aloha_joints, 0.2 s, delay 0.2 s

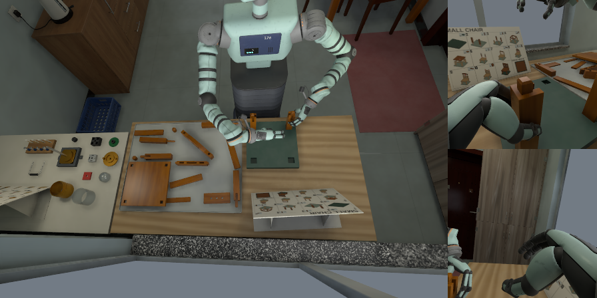R joints 56 16 -23 73 123 -86 7, 487 63 1066, -47 57 -67, 44 81 39, 48, tips 13 9 104, 17 69 105, 3 69 105. L joints -6 48 -18 131 61 -49 59, 343 159 901, -2 -69 -73, -100 6 -3, 26, tips 16 -16 105, 16 -54 105, 3 -54 105. Torso joints 294. Base. Camera 945 -48 2007, -37 -12 -92, -2 99 -12
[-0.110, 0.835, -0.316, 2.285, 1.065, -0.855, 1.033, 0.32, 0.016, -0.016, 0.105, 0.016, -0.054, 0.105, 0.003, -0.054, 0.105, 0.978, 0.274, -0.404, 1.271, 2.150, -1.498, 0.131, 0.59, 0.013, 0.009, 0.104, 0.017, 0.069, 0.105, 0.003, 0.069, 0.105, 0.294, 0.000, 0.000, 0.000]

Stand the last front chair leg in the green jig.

[-0.104, 0.838, -0.325, 2.272, 1.075, -0.844, 1.018, 0.13, 0.015, -0.050, 0.092, 0.016, -0.033, 0.096, 0.004, -0.044, 0.100, 0.978, 0.274, -0.404, 1.270, 2.150, -1.498, 0.130, 0.59, 0.012, 0.008, 0.105, 0.017, 0.069, 0.105, 0.003, 0.070, 0.105, 0.294, 0.000, 0.000, 0.000]
